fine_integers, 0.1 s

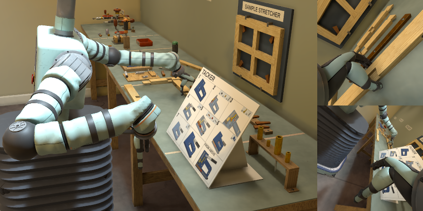R 221 -421 141, 0 0 -100, 34 94 0, 81, tips 13 -10 103, 18 89 104, 3 90 105. L 661 366 15, 1 2 -100, -100 1 0, 54, tips 12 -6 105, 18 -73 105, 3 -73 106. Base. Camera -10 -1367 693, 26 89 -37, 96 -28 0
22085,-42091,14077,-5477,-30894,64,8060,1262,-1037,10329,1782,8901,10427,341,8964,10527,66074,36567,1502,-21927,22236,183,5447,1243,-564,10460,1752,-7261,10536,327,-7281,10571,0,0,0

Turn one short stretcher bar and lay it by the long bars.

22095,-42073,14086,-5478,-30901,63,8060,1258,-1032,10331,1784,8896,10429,337,8961,10529,66077,36552,1844,-21927,22237,184,5463,1251,-575,10462,1744,-7199,10525,332,-7303,10574,-9,-5,-1
